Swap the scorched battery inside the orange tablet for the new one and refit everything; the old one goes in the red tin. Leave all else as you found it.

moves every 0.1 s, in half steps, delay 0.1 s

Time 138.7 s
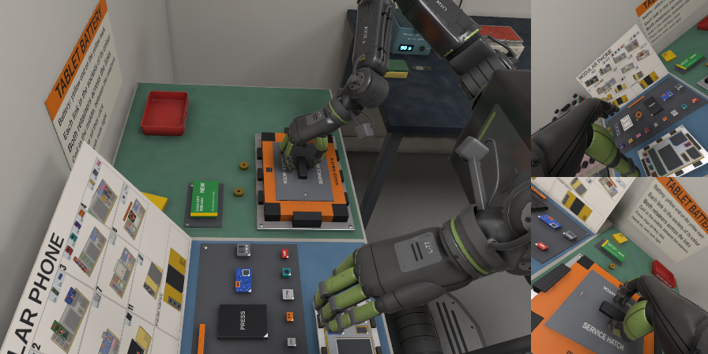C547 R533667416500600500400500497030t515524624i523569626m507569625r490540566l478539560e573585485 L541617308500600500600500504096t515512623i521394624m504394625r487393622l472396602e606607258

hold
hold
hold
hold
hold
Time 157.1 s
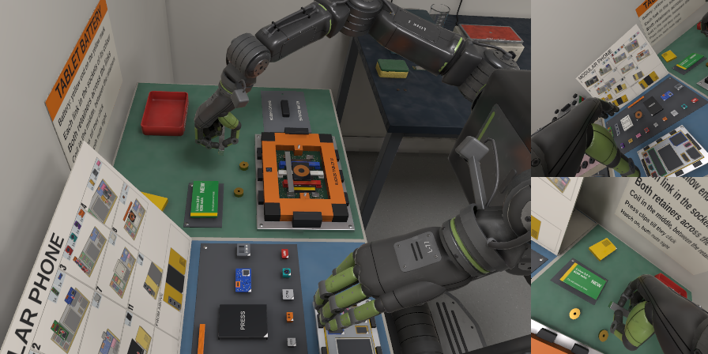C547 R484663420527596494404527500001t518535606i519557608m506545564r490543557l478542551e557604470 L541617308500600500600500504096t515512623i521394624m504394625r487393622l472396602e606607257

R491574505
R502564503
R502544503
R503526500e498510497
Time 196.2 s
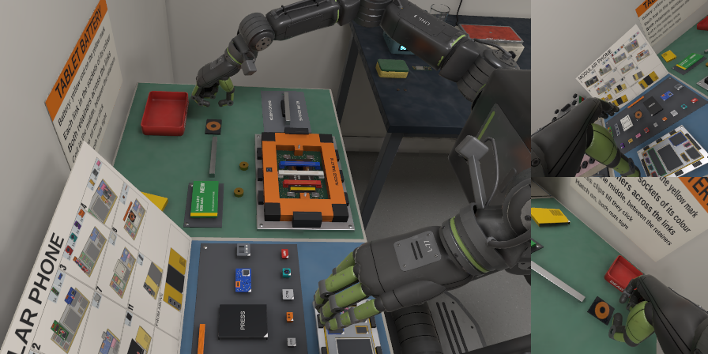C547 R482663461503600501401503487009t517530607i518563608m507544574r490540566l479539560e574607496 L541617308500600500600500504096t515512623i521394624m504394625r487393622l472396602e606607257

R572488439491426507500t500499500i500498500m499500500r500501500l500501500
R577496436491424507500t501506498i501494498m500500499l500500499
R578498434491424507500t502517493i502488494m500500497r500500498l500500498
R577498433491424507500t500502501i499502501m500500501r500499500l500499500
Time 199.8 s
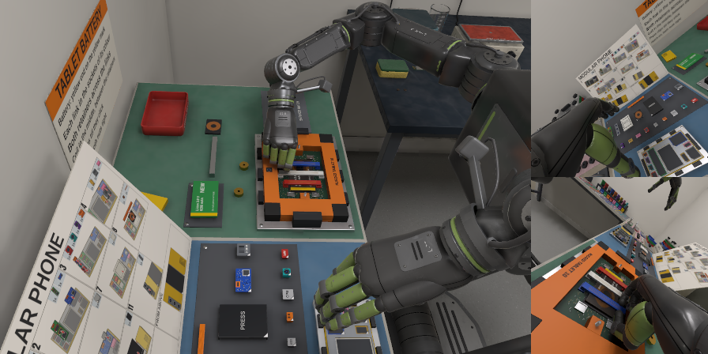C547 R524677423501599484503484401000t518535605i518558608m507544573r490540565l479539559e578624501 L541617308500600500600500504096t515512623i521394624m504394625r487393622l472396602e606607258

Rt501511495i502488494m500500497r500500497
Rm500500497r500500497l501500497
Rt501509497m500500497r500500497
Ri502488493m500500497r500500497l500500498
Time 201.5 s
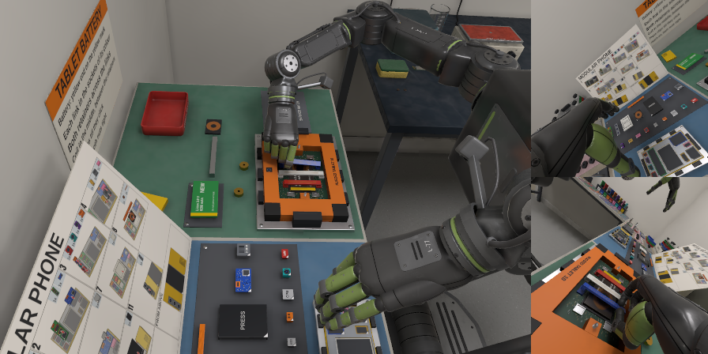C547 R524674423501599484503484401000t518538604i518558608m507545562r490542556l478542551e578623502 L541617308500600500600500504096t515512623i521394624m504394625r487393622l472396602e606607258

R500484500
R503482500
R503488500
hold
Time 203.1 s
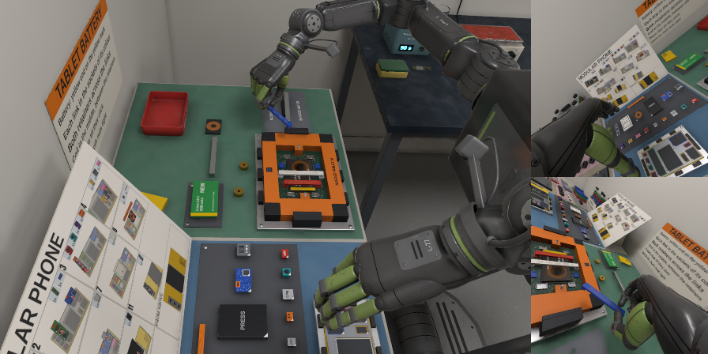C547 R511661462486598485425480438001t518534607i519557607m507545562r490543556l478542550e603618516 L541617308500600500600500504096t515512623i521394624m504394625r487393622l472396602e606607258

R468498596497568500500
R468508593497570500500
R471520586497566500500
R481544557498540501500
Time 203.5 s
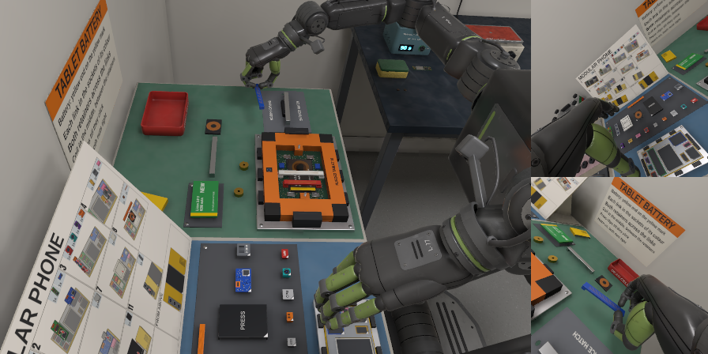C547 R503663483480598490404479483001t518535607i519557607m507545562r490543556l478542550e608619517 L541617308500600500600500504096t515512623i521394624m504394625r487393622l472396602e606607258

R493566523500514500500
R499564506
R500546500
R502522499
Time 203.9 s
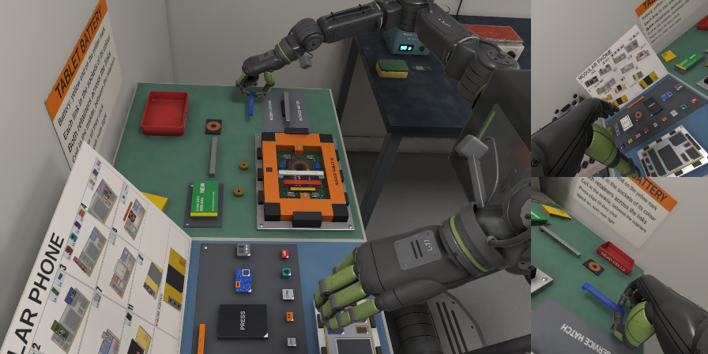C547 R502676486480598491403479490001t518535607i519557607m507545562r490543556l478542550e607621517 L541617308500600500600500504096t515512623i521394624m504394625r487393622l472396602e606607258

hold
hold
hold
R502498499
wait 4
R500498497
hold
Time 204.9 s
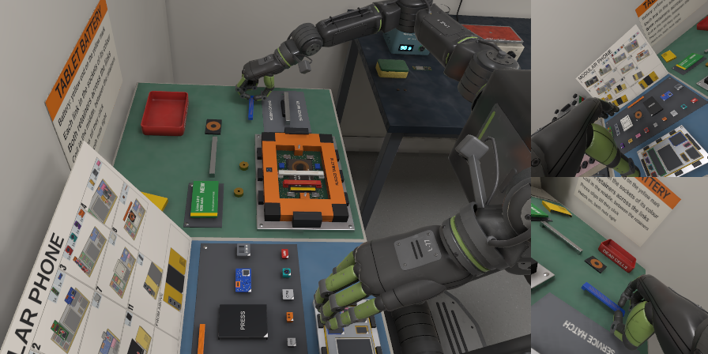C547 R502677486480598491403479489001t518535607i519557607m507545562r490543556l478542550e606621517 L541617308500600500600500504096t515512623i521394624m504394625r487393622l472396602e606607258

hold
hold
R503502498501498502500
R504506499e501496502
R504510499500498500500e501496502
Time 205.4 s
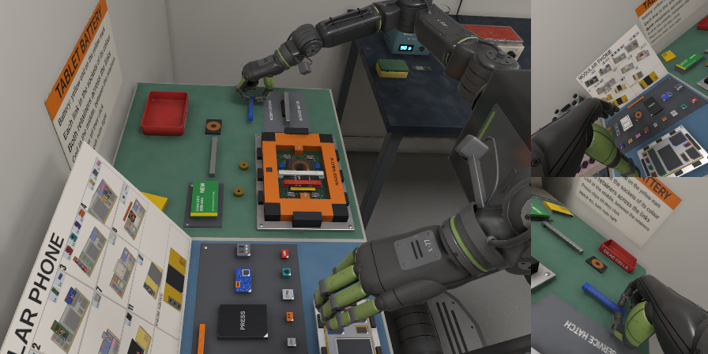C547 R502678485480598492403479488001t518535607i519557607m507545562r490543556l478542550e606621517 L541617308500600500600500504096t515512623i521394624m504394625r487393622l472396602e606607257

R503508500500496500500t500505498i501496498e500500500
R502508499e500502500
R502506499e500502500
R502504499e501500502
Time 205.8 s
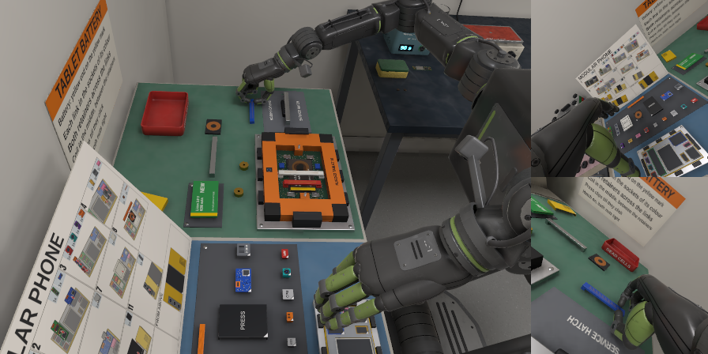C547 R502680485480598491403479487000t518536606i519557608m507545562r490543556l478542550e606621517 L541617308500600500600500504096t515512623i521394624m504394625r487393622l472396602e606607257

Re501500502
hold
hold
hold
Rt500501499i501498498
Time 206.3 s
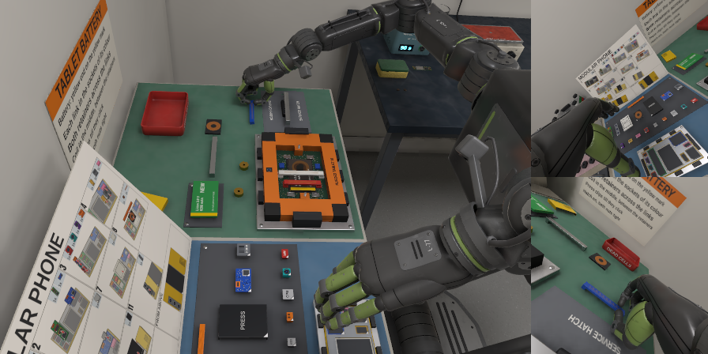C547 R502680485480598491403479487000t518536606i519557608m507545562r490543556l478542550e606621517 L541617308500600500600500504096t515512623i521394624m504394625r487393622l472396602e606607258

Rt500499500i500499500
Rt500498500i500502500
Rt500496501i499504500
Rt500492502i499509500m500499503r500499502l500499501
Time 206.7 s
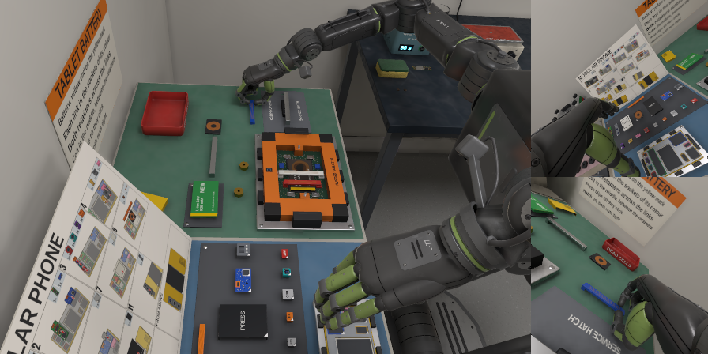C547 R502680485480598491403479487003t518534606i519559608m507545562r490543556l478542550e606621517 L541617308500600500600500504096t515512623i521394624m504394625r487393622l472396602e606607258

Rt500495500i499507500m500499507r500498506l501498505
Rm500498507r500498506l500498504
Rt499499499m500499507r500498504l501498506
Rm500500505r500500504
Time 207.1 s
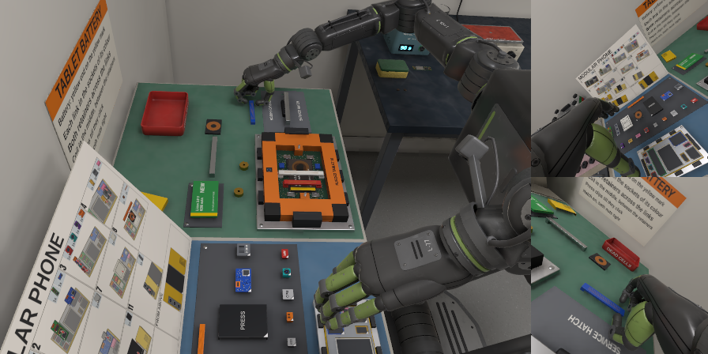C547 R502680485480598491403479487010t518529606i518566608m507543570r490540562l478540555e606621517 L541617308500600500600500504096t515512623i521394624m504394625r487393622l472396602e606607258

R503496500l501500504
Rm499501502r500501503l500500502
R503496500r500500502
R502494499l500500501
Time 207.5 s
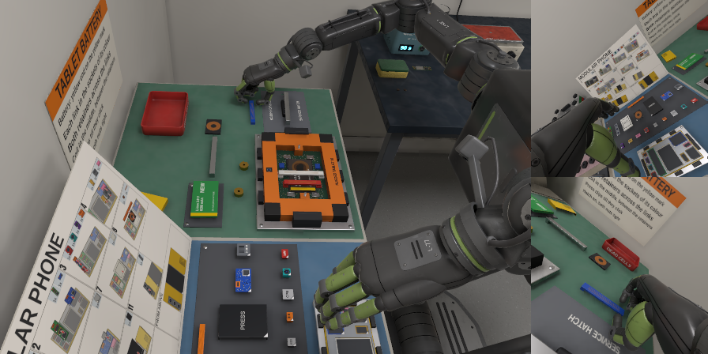C547 R503680486480598491403479487012t517528606i518566608m506544574r490541565l478539559e606621517 L541617308500600500600500504096t515512623i521394624m504394625r487393622l472396602e606607258

R502490499m500500501
R502482499
R502472499
R502474499
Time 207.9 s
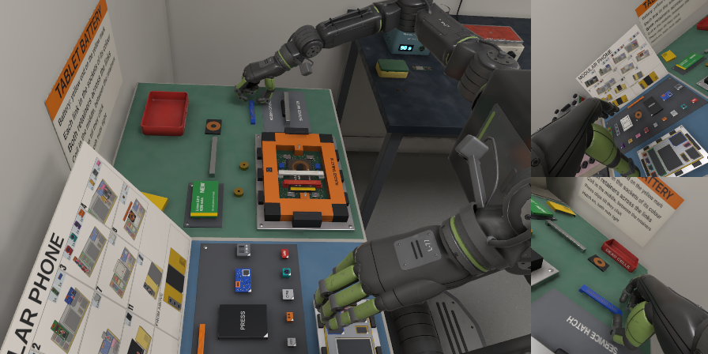C547 R503677486480598491403479487012t517528606i518566608m506543574r490540566l478539560e607621517 L541617308500600500600500504096t515512623i521394624m504394625r487393622l472396602e606607258

hold
hold
hold
R503476500t500503499i500497498
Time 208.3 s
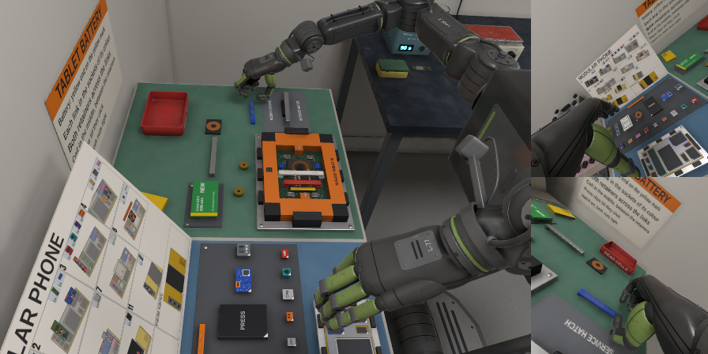C547 R503675486480598491403479487012t517528606i518566608m506543574r490540566l479539560e607620517 L541617308500600500600500504096t515512623i521394624m504394625r487393622l472396602e606607258

R504452495500498500500t501513495i502487494m500500498r500500498l500500498
R507436477501488502500t501505499i501495498m500500499r500500499l500500499
R516438455501474502500t502514494i503487494m500500498r500500498l501500498
R523458429503456500500t500497502i500500502m500500501r500500501l501500501
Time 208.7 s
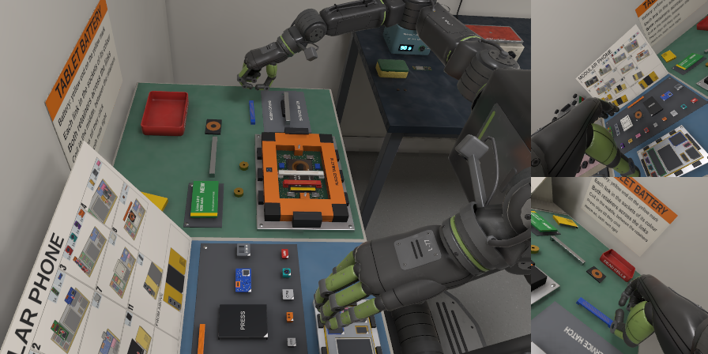C547 R504664480480597490405478477000t518537603i520557604m506543573r490540564l479539558e608619517 L541617308500600500600500504096t515512623i521394624m504394625r487393622l472396602e606607258

R529484407504444499500t501506498i501492498m500500499r500500499l500500499
R530498396503438500500t499492504i498508505m500500502r500500502l500500501e471492489
R530500396503436500500i498507503l500500501e466490489
R532498397503438500500
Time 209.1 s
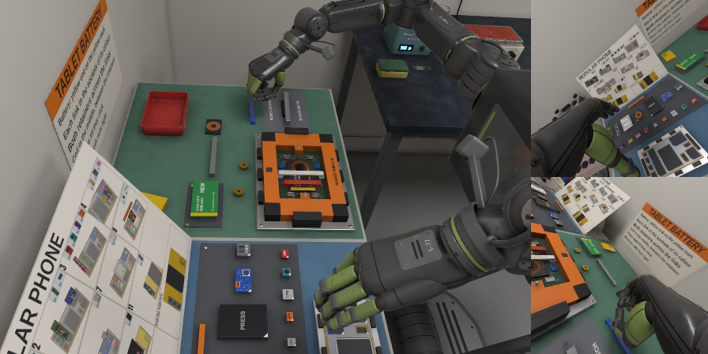C547 R511662459486598485425480437001t518535605i519559607m506543574r490540566l479539559e602618516 L541617308500600500600500504096t515512623i521394624m504394625r487393622l472396602e606607258

R533498396503438500500i499503501
R532498397503436500500
R530498398503436500500
R530498396503438500500e424496455
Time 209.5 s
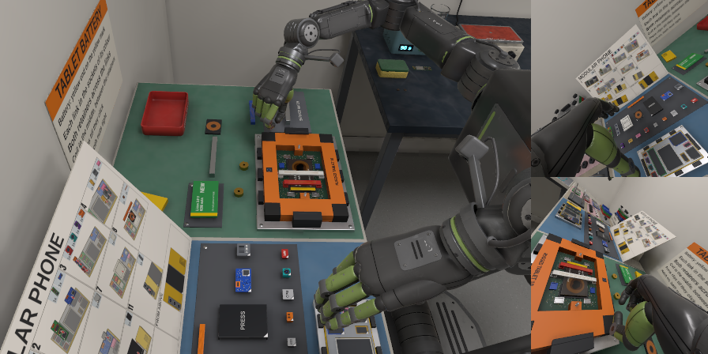C547 R518662436494598483463482409005t518533606i518561608m506543575r490540566l479539560e589618510 L541617308500600500600500504096t515512623i521394624m504394625r487393622l472396602e606607258

R530502398504440499500
R527518414503450500500
R521538436501462502500
R513544467501478502500
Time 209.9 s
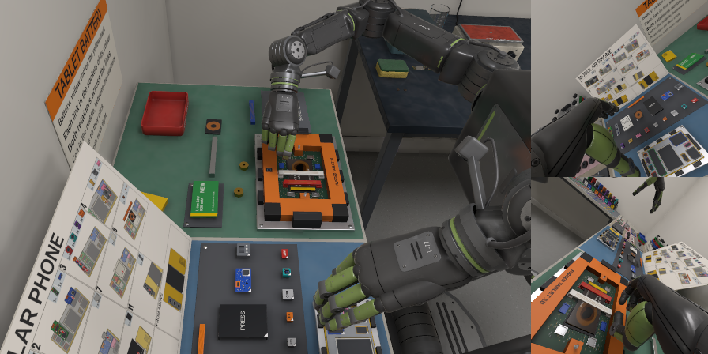C547 R524666417500599484500484401005t518533606i518561608m506543575r490540566l479539560e575620500 L541617308500600500600500504096t515512623i521394624m504394625r487393622l472396602e606607258

R505540491
R502522503
R502506503
hold
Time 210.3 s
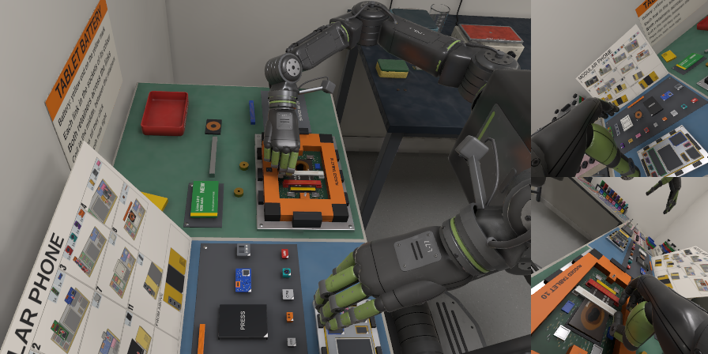C547 R524672416500599484504484401005t518533606i518561608m506543575r490540566l479539560e574622498 L541617308500600500600500504096t515512623i521394624m504394625r487393622l472396602e606607258

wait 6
R501498502
hold
hold
R502508503
R502518503e500502500
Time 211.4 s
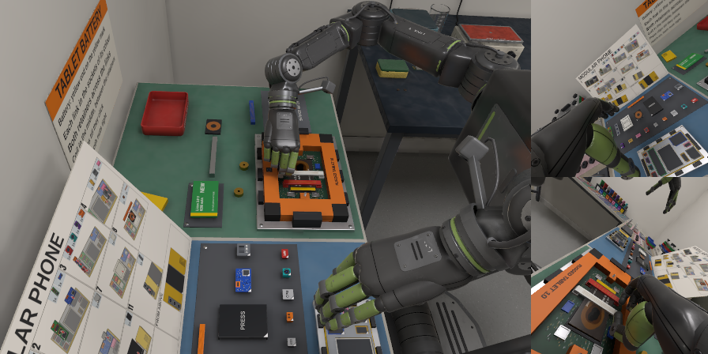C547 R524672416500599484503484401005t518533606i518561608m506543575r490540566l479539560e574623498 L541617308500600500600500504096t515512623i521394624m504394625r487393622l472396602e606607258

R501518502
R503514500
R503510500
R501504502
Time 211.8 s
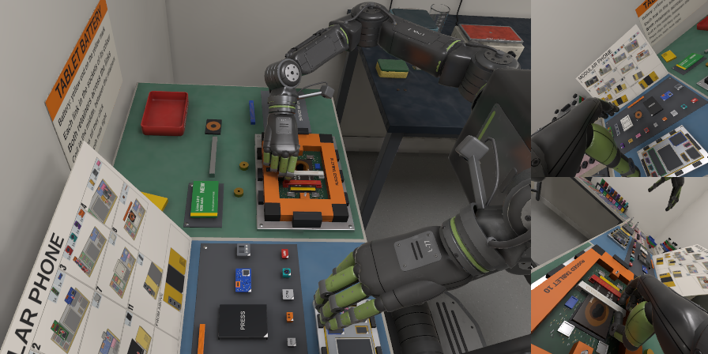C547 R524677416500599484503484401005t518533606i518561608m506543575r490540566l479539560e574624498 L541617308500600500600500504096t515512623i521394624m504394625r487393622l472396602e606607257

hold
hold
R502500499t500505500i500495500
R502502499
Ri500495500
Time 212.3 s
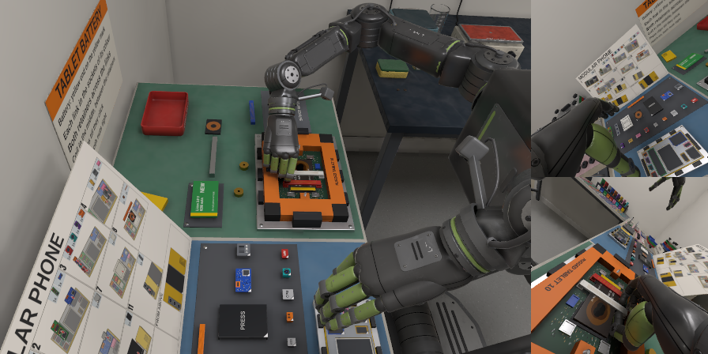C547 R524677416500599484503484401002t518535606i518559608m506543575r490540566l479539560e574624498 L541617308500600500600500504096t515512623i521394624m504394625r487393622l472396602e606607257

Rt500500499i500498499
Rt501505496i501494496m500500497r500500498l500500498
Rt501509494i502490494r500500497
Rt501511494i502490494m500500497l501500497
Ri502489494m500500497r500500497
Rm500500497r500500497l501501497
Rm500500497r500500497
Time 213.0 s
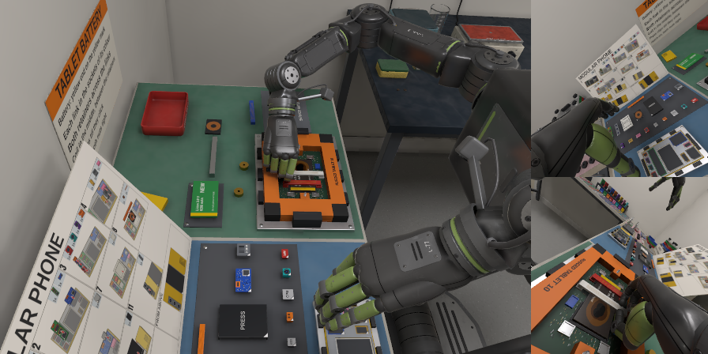C547 R524677416500599484503484401000t518536605i518558607m506543570r490540562l479539556e574624498 L541617308500600500600500504096t515512623i521394624m504394625r487393622l472396602e606607257

Rm500500497r500500497l500500498
Ri502488494m500500497r500500497l500500498
hold
R502498503m500500497r500501498l500501498
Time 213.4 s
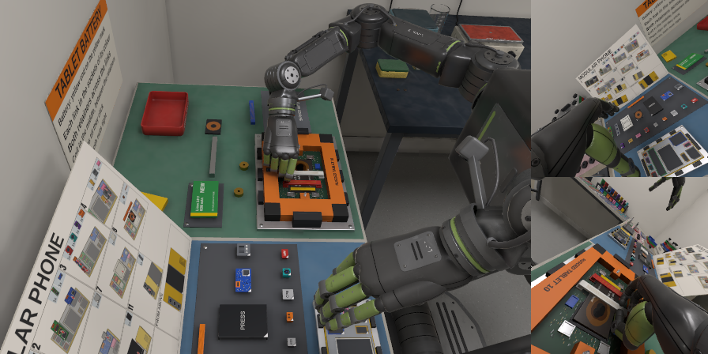C547 R524677416500599484504484401000t518536605i518558608m506543566r490540559l479540553e574624498 L541617308500600500600500504096t515512623i521394624m504394625r487393622l472396602e606607257

R502494503
R502490503
R501486502m500501498r499501499l500501499
R503484500
